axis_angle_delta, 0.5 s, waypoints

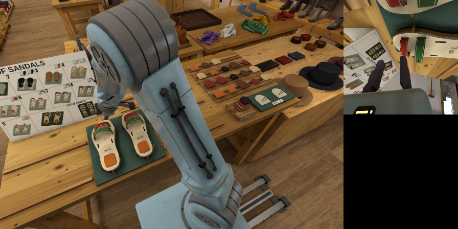R 513 211 102, 32 30 -90, -94 -2 -34, 36. Base. Camera 9 151 626, 58 -28 -77, -43 -90 0

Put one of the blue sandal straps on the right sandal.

position: 17.3 -8.6 -0.4; rotation: -0.82 0.51 -0.26 14.3
base: 0.0 0.0 0.0
